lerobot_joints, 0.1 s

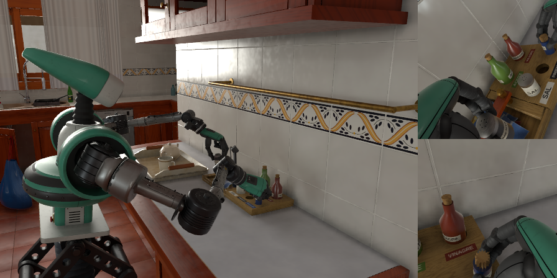R joints 65 35 -68 96 20 -71 115, 643 -96 63, 42 41 -81, 74 -67 4, 19, tips 16 28 124, 24 62 125, 7 62 125, -10 43 56, -22 42 51. L joints 86 54 -73 95 82 -53 4, 601 166 156, 12 -10 -99, -80 59 -16, 24, tips 15 -26 124, 24 -64 125, 6 -64 125, -10 -43 56, -22 -42 51. Torso joints 263. Base. Camera -87 -1137 591, 43 87 -23, 90 -45 -1
{"right_j1.pos": 65.1, "right_j2.pos": 35.0, "right_j3.pos": -67.7, "right_j4.pos": 95.7, "right_j5.pos": 19.7, "right_j6.pos": -71.0, "right_j7.pos": 114.6, "right_grip.pos": 20, "right_thumb_x.pos": 16.0, "right_thumb_y.pos": 27.6, "right_thumb_z.pos": 124.2, "right_index_x.pos": 23.7, "right_index_y.pos": 61.8, "right_index_z.pos": 125.4, "right_middle_x.pos": 6.7, "right_middle_y.pos": 62.0, "right_middle_z.pos": 125.4, "right_ring_x.pos": -10.2, "right_ring_y.pos": 43.0, "right_ring_z.pos": 55.9, "right_little_x.pos": -21.9, "right_little_y.pos": 41.6, "right_little_z.pos": 50.8, "left_j1.pos": 85.5, "left_j2.pos": 54.1, "left_j3.pos": -73.3, "left_j4.pos": 94.6, "left_j5.pos": 82.4, "left_j6.pos": -52.6, "left_j7.pos": 3.5, "left_grip.pos": 25, "left_thumb_x.pos": 14.5, "left_thumb_y.pos": -25.9, "left_thumb_z.pos": 124.4, "left_index_x.pos": 23.6, "left_index_y.pos": -64.5, "left_index_z.pos": 125.3, "left_middle_x.pos": 5.8, "left_middle_y.pos": -64.3, "left_middle_z.pos": 124.9, "left_ring_x.pos": -9.8, "left_ring_y.pos": -42.8, "left_ring_z.pos": 55.8, "left_little_x.pos": -21.9, "left_little_y.pos": -42.0, "left_little_z.pos": 50.7, "t1.pos": 262.9, "forward.pos": 0.0, "left.pos": 0.0, "turn_left.pos": 0.0}

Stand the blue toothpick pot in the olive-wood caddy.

{"right_j1.pos": 64.9, "right_j2.pos": 34.9, "right_j3.pos": -67.8, "right_j4.pos": 95.5, "right_j5.pos": 19.5, "right_j6.pos": -70.8, "right_j7.pos": 114.7, "right_grip.pos": 5, "right_thumb_x.pos": 17.4, "right_thumb_y.pos": 40.7, "right_thumb_z.pos": 121.1, "right_index_x.pos": 22.6, "right_index_y.pos": 55.2, "right_index_z.pos": 123.5, "right_middle_x.pos": 6.3, "right_middle_y.pos": 55.9, "right_middle_z.pos": 123.0, "right_ring_x.pos": -10.4, "right_ring_y.pos": 43.3, "right_ring_z.pos": 55.8, "right_little_x.pos": -21.5, "right_little_y.pos": 41.6, "right_little_z.pos": 50.7, "left_j1.pos": 85.5, "left_j2.pos": 54.1, "left_j3.pos": -73.2, "left_j4.pos": 94.6, "left_j5.pos": 82.4, "left_j6.pos": -52.6, "left_j7.pos": 3.5, "left_grip.pos": 9, "left_thumb_x.pos": 16.3, "left_thumb_y.pos": -46.8, "left_thumb_z.pos": 118.4, "left_index_x.pos": 22.0, "left_index_y.pos": -52.9, "left_index_z.pos": 122.0, "left_middle_x.pos": 6.2, "left_middle_y.pos": -54.9, "left_middle_z.pos": 121.5, "left_ring_x.pos": -9.9, "left_ring_y.pos": -42.2, "left_ring_z.pos": 56.1, "left_little_x.pos": -21.6, "left_little_y.pos": -42.0, "left_little_z.pos": 50.6, "t1.pos": 262.9, "forward.pos": -0.1, "left.pos": -0.2, "turn_left.pos": 0.0}
